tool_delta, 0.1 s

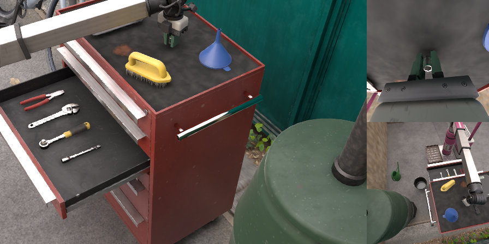R 25 985 1419, 0 100 0, 83 0 -55, 17. Camera 1971, 5 70 71, 100 -7 0

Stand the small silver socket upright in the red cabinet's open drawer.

R473496462500500500497
